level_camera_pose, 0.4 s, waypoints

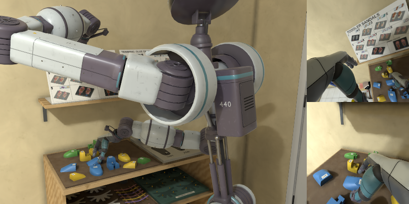R -305 646 1506, -41 89 -20, -49 -3 87, 44, tips 21 14 154, 21 102 155, 9 54 93. L -348 168 1350, 0 100 0, 77 0 -64, 119, tips 22 14 152, 30 -130 154, 6 -130 154. Camera 688, 0 22 98, 100 0 0
R424662626459589480451497587044t500500500i500500500m500500500 L413542587500600500577500436119t500500500i500500500m500500500

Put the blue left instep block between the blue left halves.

R424665626459589480451497587023t500514500i501483500m500500499
